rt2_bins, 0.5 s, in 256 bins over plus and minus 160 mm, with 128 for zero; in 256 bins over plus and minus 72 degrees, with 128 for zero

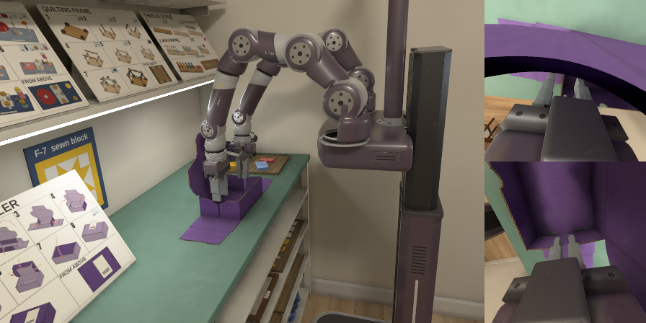R 462 -57 75, 0 13 -99, 100 0 0, 15. L 455 168 91, 0 -1 -100, -2 -100 1, 41. Base. Camera -45 1172 561, 36 -88 -31, -93 -36 -8

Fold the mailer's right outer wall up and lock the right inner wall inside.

0 128 128 128 128 128 128 211 130 127 79 128 128 128 252 128 128 128
